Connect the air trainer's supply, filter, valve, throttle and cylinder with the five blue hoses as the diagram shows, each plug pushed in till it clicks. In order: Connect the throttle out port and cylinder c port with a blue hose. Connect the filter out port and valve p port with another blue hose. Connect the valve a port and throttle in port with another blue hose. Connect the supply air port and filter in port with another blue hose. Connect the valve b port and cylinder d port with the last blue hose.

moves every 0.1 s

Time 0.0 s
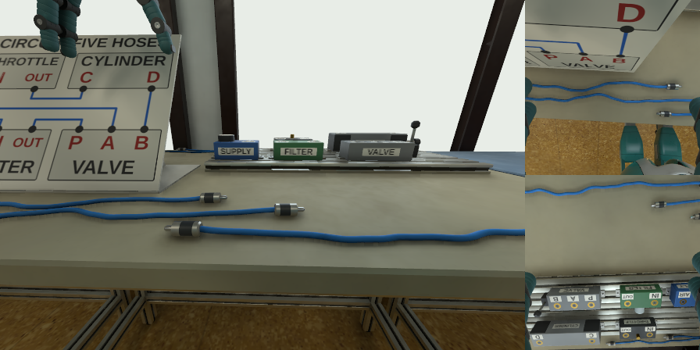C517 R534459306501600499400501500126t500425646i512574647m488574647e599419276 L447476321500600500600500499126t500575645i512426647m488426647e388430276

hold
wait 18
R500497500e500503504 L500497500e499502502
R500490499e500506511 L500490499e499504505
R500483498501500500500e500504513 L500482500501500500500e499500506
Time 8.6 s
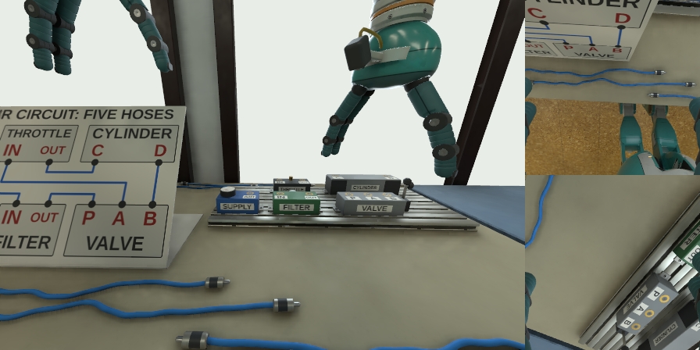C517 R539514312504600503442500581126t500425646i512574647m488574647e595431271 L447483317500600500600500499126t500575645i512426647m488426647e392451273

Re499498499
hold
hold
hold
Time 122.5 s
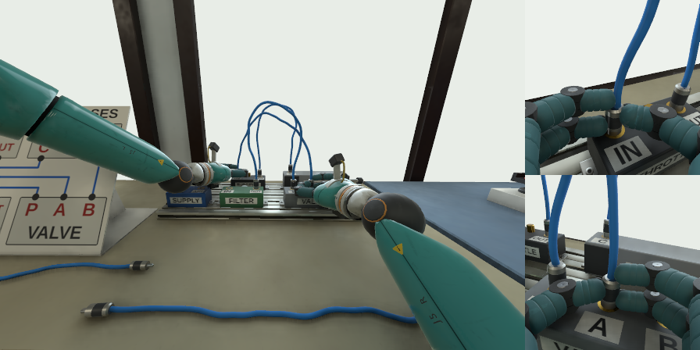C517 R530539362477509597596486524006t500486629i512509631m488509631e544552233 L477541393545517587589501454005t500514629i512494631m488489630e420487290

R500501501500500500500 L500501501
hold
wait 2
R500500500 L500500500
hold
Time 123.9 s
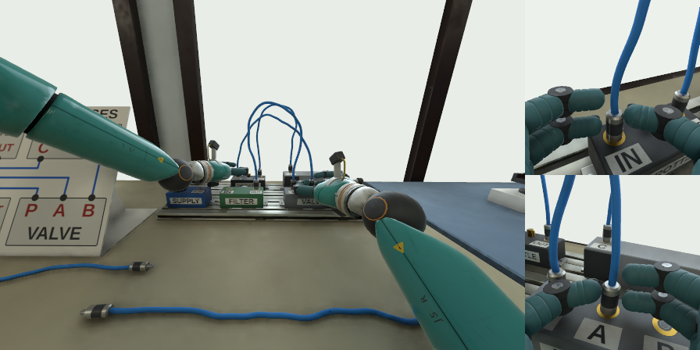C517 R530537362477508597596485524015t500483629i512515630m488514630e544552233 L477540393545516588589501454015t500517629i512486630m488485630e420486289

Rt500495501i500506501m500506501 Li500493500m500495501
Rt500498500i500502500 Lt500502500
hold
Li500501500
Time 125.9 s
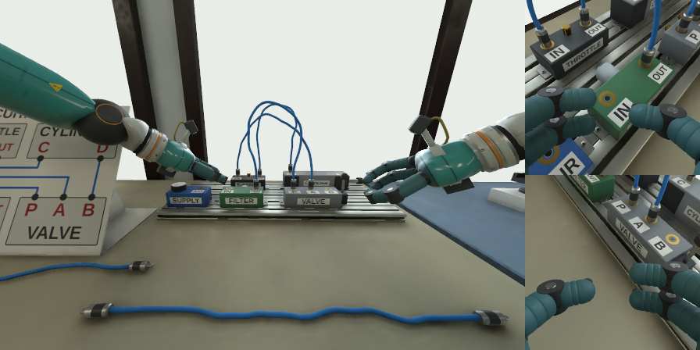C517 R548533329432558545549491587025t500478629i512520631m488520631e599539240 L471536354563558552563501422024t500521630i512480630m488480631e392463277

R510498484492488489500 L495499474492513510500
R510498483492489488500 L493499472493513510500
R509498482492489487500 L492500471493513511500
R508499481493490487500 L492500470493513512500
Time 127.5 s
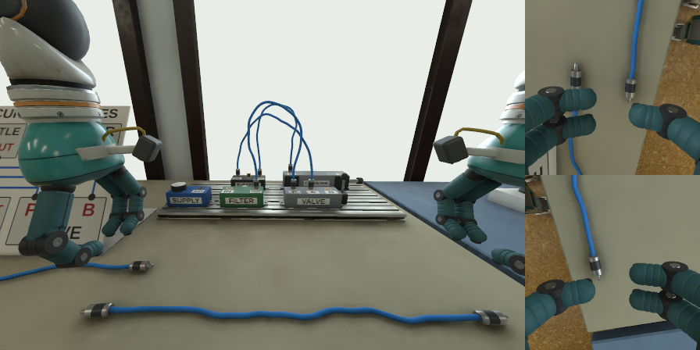C517 R564540293496600501512500599025t500478629i512520631m488520631e625499250 L449539295501600500506500400024t500521630i512480630m488480631e392439269

R506512486498494487500e500485508 L492511480499506512500
R504511491499494489500e498490508 L495512487500504509500
R502510495499494492500e497495507 L497511493500503505500
R501507497499496496500e498497505 L499508497500502502500
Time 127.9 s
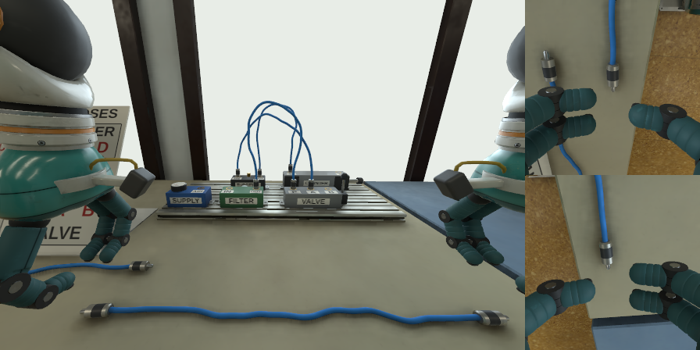C517 R566544290510599500503500600025t500478629i512520631m488520631e625494253 L447544290490599500500500400024t500521630i512480630m488480631e397439273

L500504500
R500500500500500500500
hold
hold
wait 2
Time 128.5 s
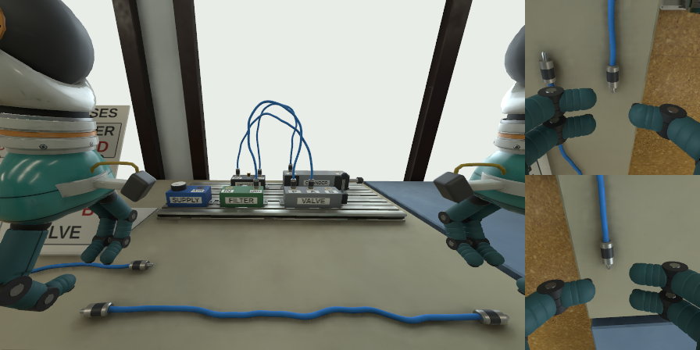C517 R566544290511599500503500600025t500478629i512520631m488520631e625494253 L447545290489599500499500400024t500521630i512480630m488480631e398439273

R501502500
hold
hold
R499502499 L500502500
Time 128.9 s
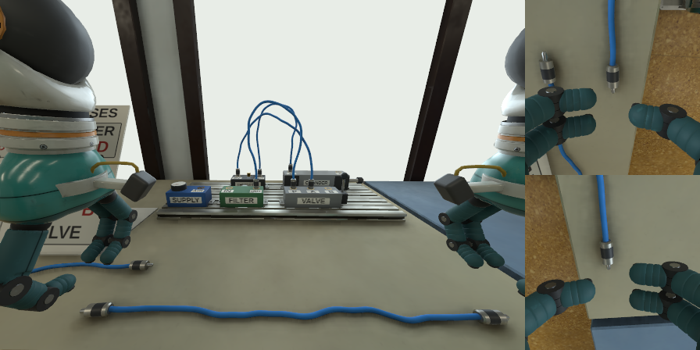C517 R566545290510599500503500600025t500478629i512520631m488520631e625494253 L447545290489599500499500400024t500521630i512480630m488480631e398439273

R497515498 L503515501499499500500
R495529497500499500500 L505530501499497500500e514516516
R496535497 L505536501500497500500
R498532498500499499500 L503533501501498500500
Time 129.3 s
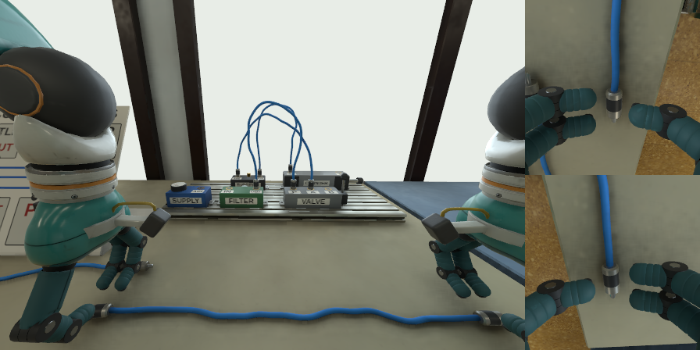C517 R565555288510599499502500600025t500478629i512520631m488520631e624499252 L449556290489599499502499400024t500521630i512480630m488480631e402445279

R499520498 L501521500
R500506500 L500507500
Ri500501502
Li500498502
Rt500501501i500501503
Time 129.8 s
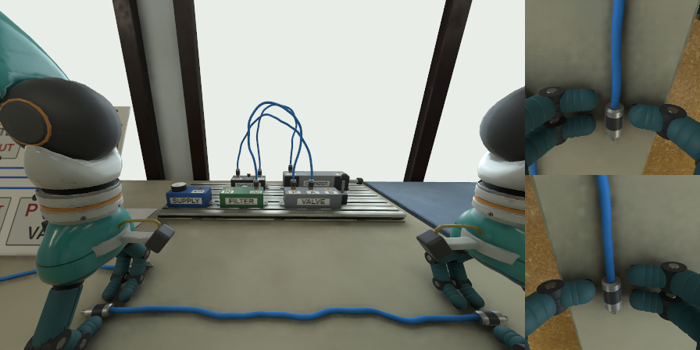C517 R565560288511599500501500600024t500478629i512519629m488520631e623502252 L449561291489599500503500400023t500521629i512481629m488480631e403449281

R500501499500500500500 L500500500
Rt500504501i500498503m500496500 Lt500497501i500502502m500504500
R500500499t500505501i500496502m500495500 L500500500t500496501i500503502m500505500
Rt500504500i500496501m500495500 Lt500496500i500504501m500505500
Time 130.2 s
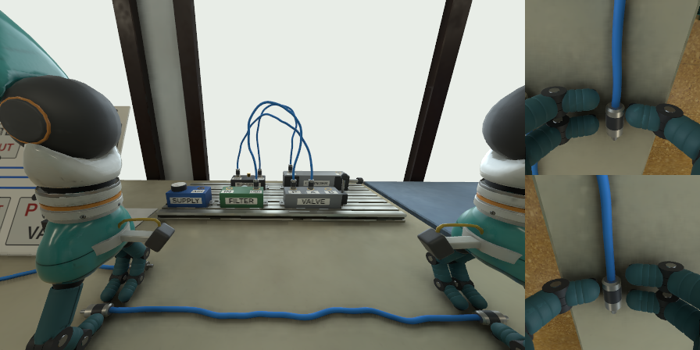C517 R565560288511599500501499600018t500483630i512517630m488517631e623501251 L449560291490599500503500400018t500518630i512483630m488483631e403449281

Rt500504500i500496501m500495500 L500500499t500496500i500504501m500505500
Rt500503500i500496501m500495500 Lt500497500i500504501m500505500
Rt500503500i500496501m500495500 Lt500497500i500504501m500505500
R500500500t500498500i500496501m500499500 Lt500497500i500504501m500505500
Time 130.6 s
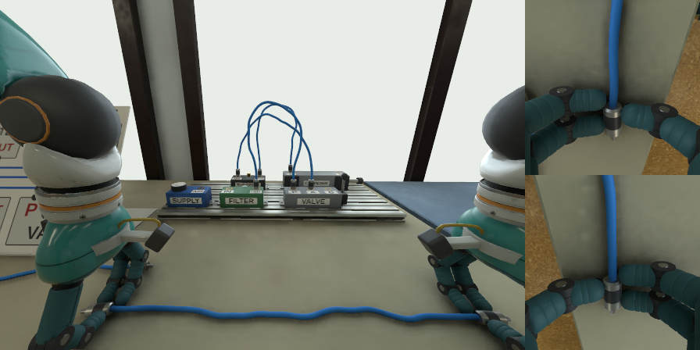C517 R565560288511599500501500600010t500485630i512512630m488513631e623501251 L449560291489599500503500400010t500515630i512488630m488488631e403449281

Ri500496501 Lt500502500i500504501m500500499
Ri500496500 Li500504500m500499499
Rt500505498i500499499m500496498 Li500505500
Rt500510495i500497498m500492496
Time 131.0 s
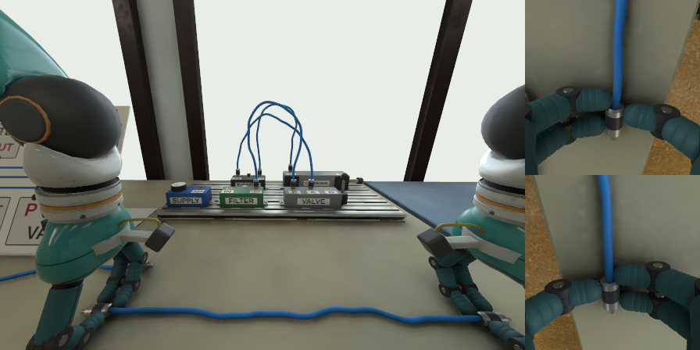C517 R565560288511599500501500600011t500483630i512509630m488512631e623501252 L449560291489599500503500400010t500517630i512491630m488487631e403449281

Rt500513493i500494496m500490495 Lt500497499i500501500m500502500
Rt500508496i500495498m500493497 Lt500492497i500503498m500506498
R500501500 Lt500488494i500506496m500509496
Rm500493497 Lt500489494i500507496
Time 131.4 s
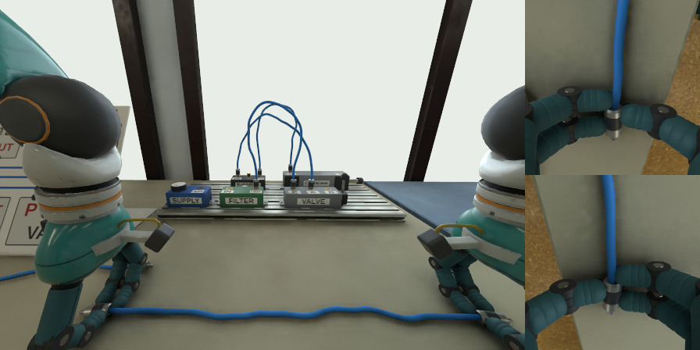C517 R565560288511599500501500600006t500487628i512510629m488511630e623501252 L449560290489599500503500400006t500513629i512493630m488489630e403449281

Ri500495498 Lt500492496i500506497m500506497
R500502500t500508496i500494497m500492496 Lm500507497
Rt500509495i500493497m500491496
R500501499t500510494i500492496m500490495 L500501500t500492496
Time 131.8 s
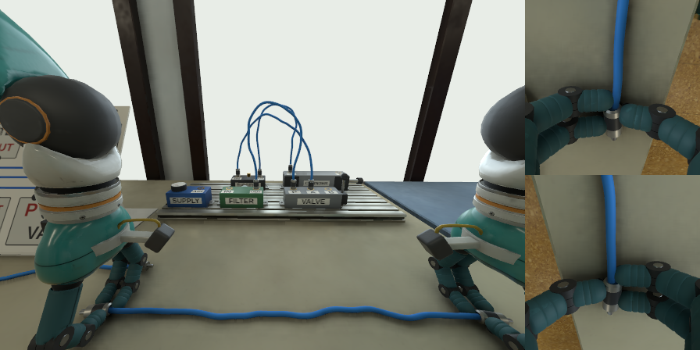C517 R565560288511599500501500600006t500487628i512509629m488511630e623501252 L449561290489599500503500400005t500513629i512493630m488489630e403449281

L500502500
Rt500510494 Li500506497
Lt500490495i500507497m500509496
Lt500489494i500508496m500509495
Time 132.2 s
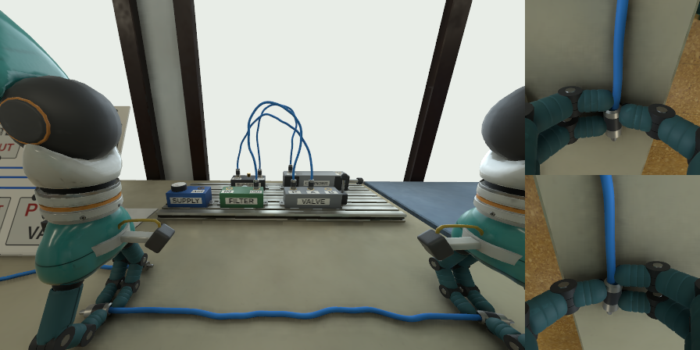C517 R565560288511599500501500600006t500487628i512509629m488511630e623501252 L449561290489599500503500400005t500513629i512493630m488489630e403449281

Lm500510495
hold
Li500508496
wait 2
R500501501e502487505
Re503475509
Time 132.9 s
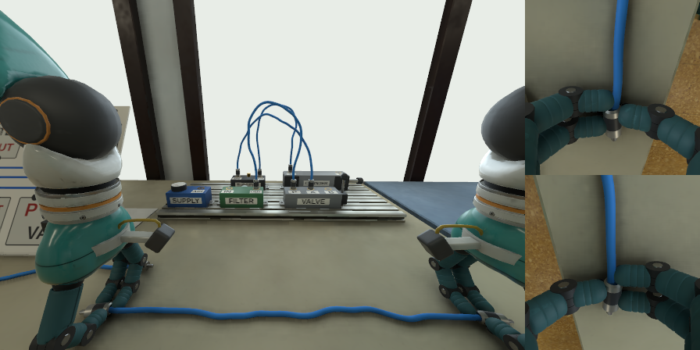C517 R564560288511599500501500600006t500488628i512509629m488511630e623499252 L449561291489599500503500400004t500512629i512493630m488489630e403449281

Re503471510
Re502471509
Re500473509
Re499474509
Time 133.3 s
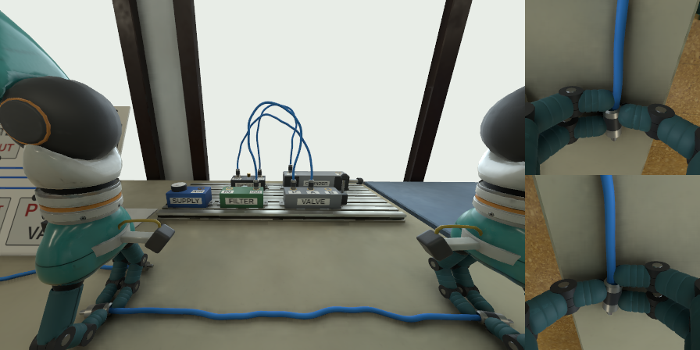C517 R564560288511599500501500600005t500487628i512509629m488511630e624487257 L449561291489599500503500400004t500512629i512493630m488489630e403449281

Re498474509
R500501501e497475509
Re495477509
R500500502e495477508
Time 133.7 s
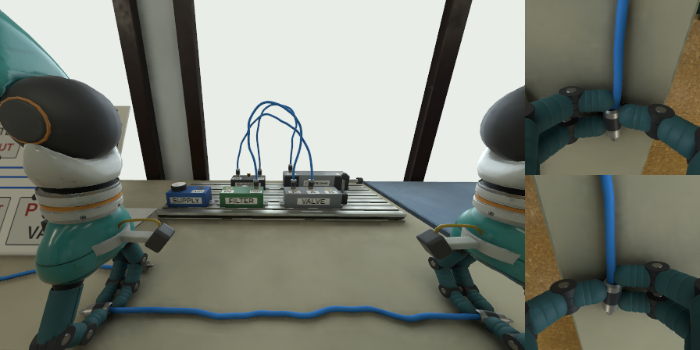C517 R564560288511599500501500600005t500487628i512509629m488511630e622476261 L449561291489599500503500400004t500512629i512493630m488489630e403449281

Re493477509
Rt500509496i500493497m500491496e492477509
R500500500501499500500t500507497i500495498m500492497e492477508 L499501500
Rt500508496i500494497m500491496e490477508
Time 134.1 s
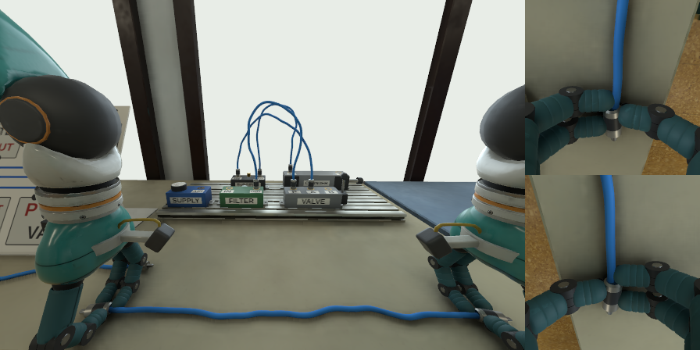C517 R565560288511599500501500600005t500487628i512509630m488511631e619466264 L449560291489599500503500400004t500512629i512493630m488489630e403449281

Ri500494497m500492496e488478509
R500501501t500508496e487478509
Re486479509
R500500501t500509496m500491496e487480508
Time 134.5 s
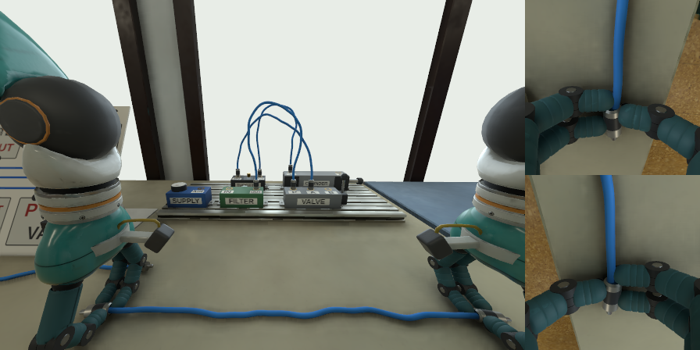C517 R565560288511599500501500600006t500487629i512509630m488511631e613456268 L449561291489599500503500400004t500512629i512493630m488489630e403449281

Rt500508496m500492496e491488505
hold
hold
hold
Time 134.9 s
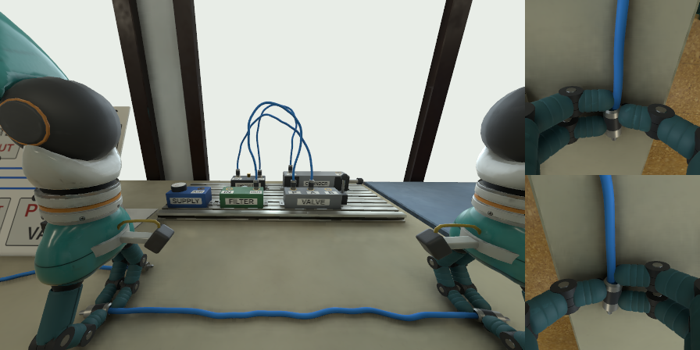C517 R564560288511599500501500600006t500487629i512509630m488511631e611453269 L449561290489599500503500400004t500512629i512493630m488489630e403449281

hold
hold
hold
hold
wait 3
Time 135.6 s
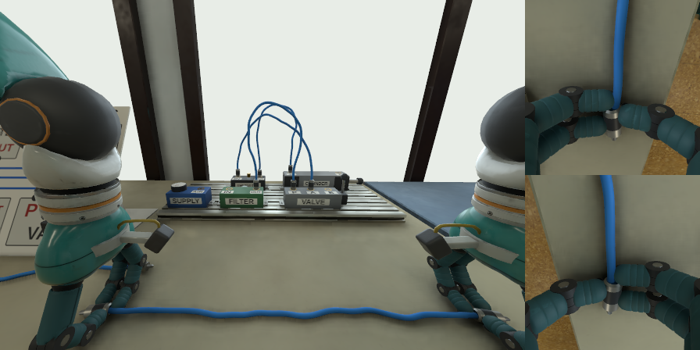C517 R565560288511599500501500600006t500487629i512509630m488511631e611453269 L449561291489599500503500400004t500512629i512493630m488489630e403449281

hold
hold
hold
hold
hold
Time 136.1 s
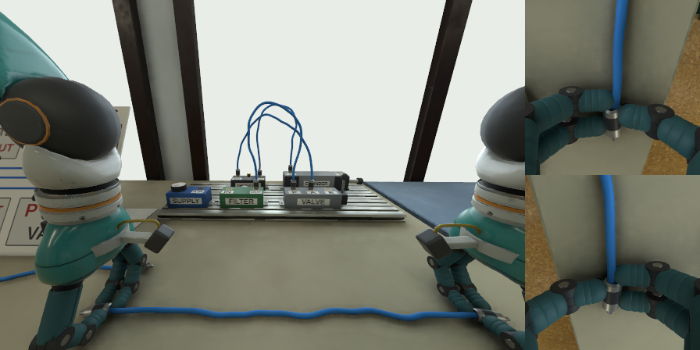C517 R565560288511599500501500600006t500487629i512509630m488511631e611453269 L449561291489599500503500400004t500512629i512493630m488489630e403449281

hold
hold
hold
hold
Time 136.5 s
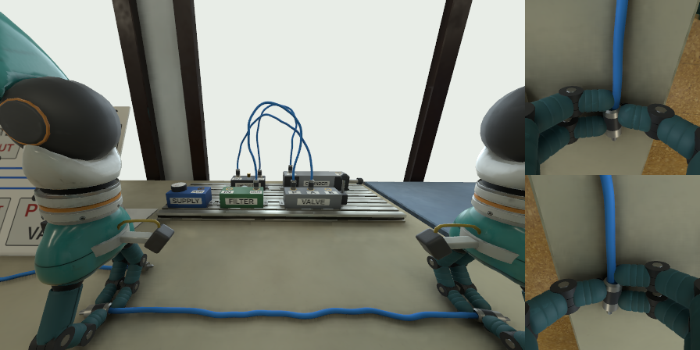C517 R565560288511599500501500600006t500487629i512509630m488511631e611453269 L449561291489599500503500400004t500512629i512493630m488489630e403449281

hold
hold
hold
hold
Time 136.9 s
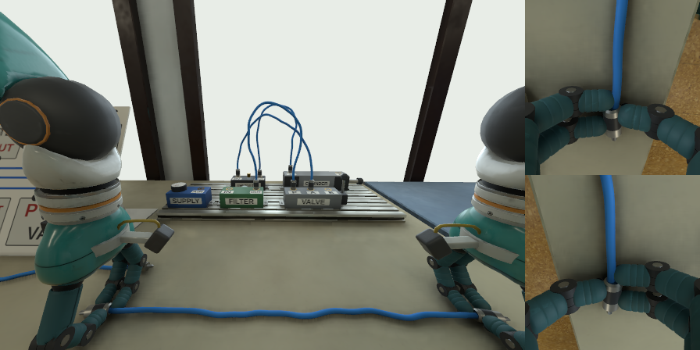C517 R565560288511599500501500600006t500487629i512509630m488511631e611453269 L449561291489599500503500400004t500512629i512493630m488489630e403449281

hold
hold
hold
hold
hold
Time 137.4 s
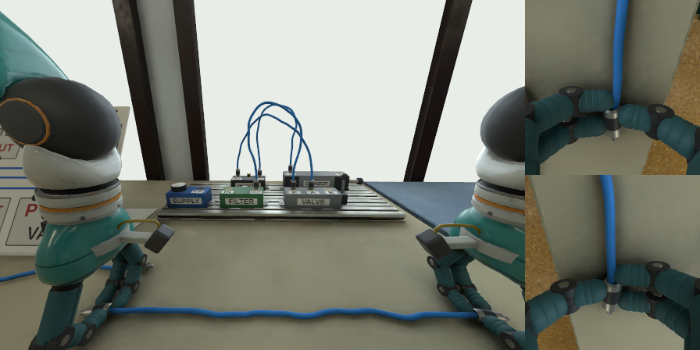C517 R565560288511599500501500600006t500487629i512509630m488511631e611453269 L449561290489599500503500400004t500512629i512493630m488489630e403449281

hold
hold
hold
hold
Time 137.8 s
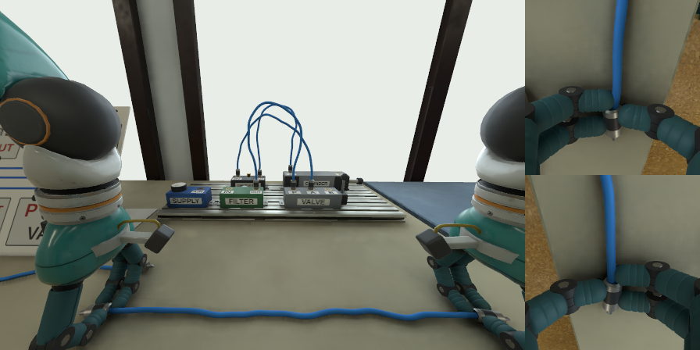C517 R564560288511599500501500600006t500487629i512509630m488511631e611453269 L449561290489599500503500400004t500512629i512493630m488489630e403449281

hold
hold
hold
hold
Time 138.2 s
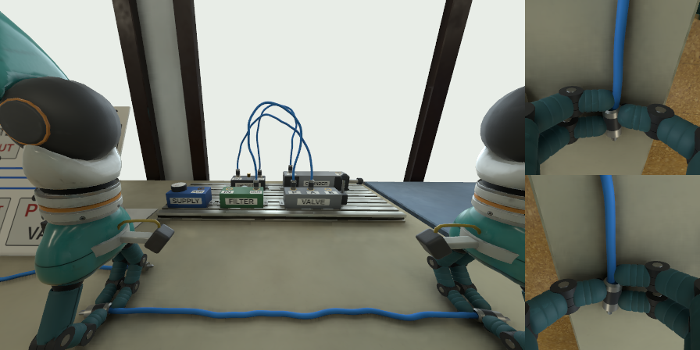C517 R564560288511599500501500600006t500487629i512509630m488511631e611453269 L449561291489599500503500400004t500512628i512493630m488489630e403449281

hold
hold
R498490501500501502500 L503490501500496498500
R496479502500503505500 L506479502500491497500
R492474504501504510500m500491496 L510472505500487495500
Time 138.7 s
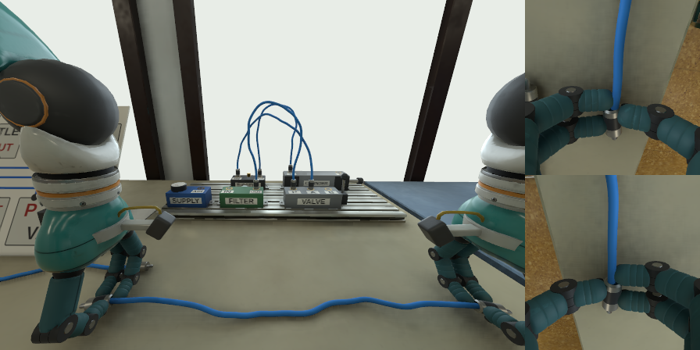C517 R564556289508600500503500600006t500487629i512509630m488511631e613451266 L450556291492600499510500400004t500512629i512493630m488489631e402447279

R490476506501505513500 L512473506501485493500
R488479508501506515500 L513475508502484493500
R487482508501507516500 L513479509502484493500
R488484508502507516500 L512482510502484492500
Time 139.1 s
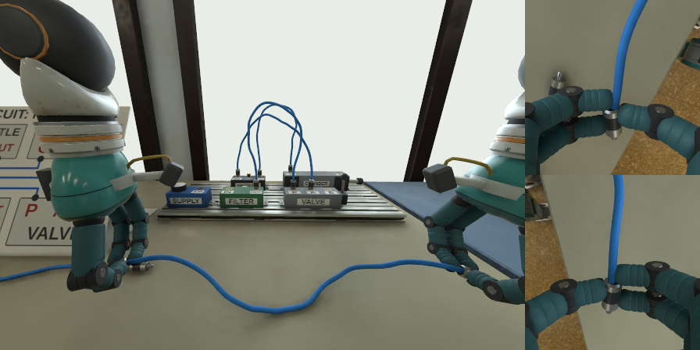C517 R558546292486599502512500599006t500487629i512509630m488510631e620449258 L456545294502600501533500406004t500512629i512493630m488489631e398442274

R487486509503507517500 L512483510503484492500e495492493
R487488509504507517500e511501484 L512484510503484493500
R488489509504507516500 L511486511503485494500
R487488510504507516500 L511486512504485494500
